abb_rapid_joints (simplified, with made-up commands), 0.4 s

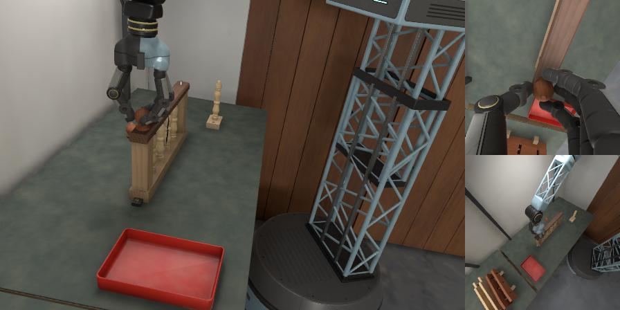R joints 15 69 44 94 -64 46 -114, 739 185 234, 0 0 -100, -99 10 0, 35, tips 0 -27 176, 30 8 173, 0 31 179, -30 5 172. Torso joints 809. Camera 772 954 571, -28 -83 -49, -96 25 13
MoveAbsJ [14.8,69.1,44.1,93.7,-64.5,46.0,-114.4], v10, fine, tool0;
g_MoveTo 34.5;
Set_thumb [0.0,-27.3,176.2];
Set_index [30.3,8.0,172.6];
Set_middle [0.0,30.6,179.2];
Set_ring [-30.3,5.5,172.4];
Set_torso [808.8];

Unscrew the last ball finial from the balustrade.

MoveAbsJ [15.0,69.4,44.5,93.9,-65.1,46.3,-118.3], v20, fine, tool0;
g_MoveTo 50.2;
Set_thumb [0.0,-35.8,174.0];
Set_index [30.3,31.7,177.4];
Set_middle [0.0,38.6,177.7];
Set_ring [-30.3,33.1,177.7];
